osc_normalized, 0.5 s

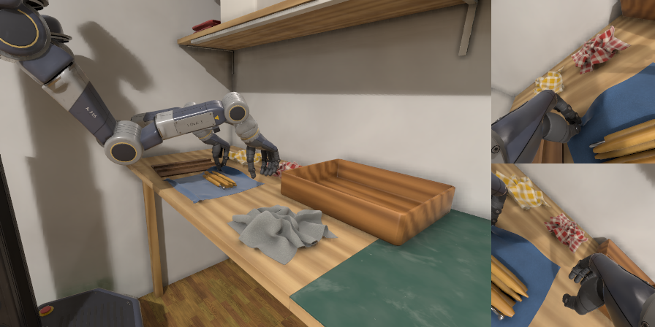R 629 -203 821, 0 0 -100, 96 29 0, 30, tips 15 24 125, 21 69 125, 4 69 125, -13 70 122, -28 72 109. L 594 29 786, 1 0 -100, -96 -29 -1, 0, tips 14 -38 125, 23 -48 125, 7 -49 126, -10 -43 56, -22 -42 51. Base. Camera 226 -893 1070, 44 86 -27, 89 -46 1

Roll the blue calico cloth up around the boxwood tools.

[0.015, 0.033, -0.025, 0.002, 0.003, -0.070, 0.38, 0.000, 0.000, 0.000, 0.000, 0.000, 0.000, 0.000, 0.000, 0.000, 0.000, 0.000, 0.000, 0.000, 0.000, 0.000, -0.002, 0.001, 0.019, -0.004, -0.007, -0.312, 1.00, 0.000, 0.000, 0.000, 0.000, 0.000, 0.000, 0.000, 0.000, 0.000, 0.000, 0.000, 0.000, 0.000, 0.000, 0.000, 0.000, 0.000, 0.000]
